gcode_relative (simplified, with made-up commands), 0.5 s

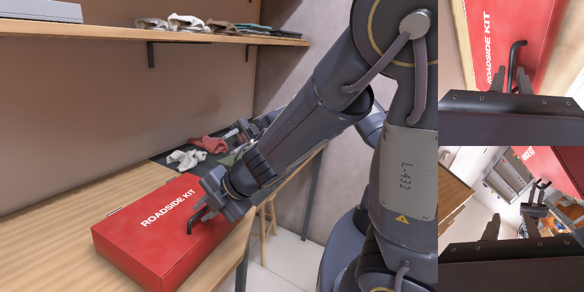R 494 -28 197, 0 100 0, -64 0 -76, 40. L 436 181 107, 65 0 -76, -76 0 -65, 22. Base. Camera 140 563 471, 51 -77 -38, -83 -56 2

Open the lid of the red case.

T2 G91 G1 X-0.1 Y-0.1 Z-0.3 A0.0 B0.2 C0.0 S10.6
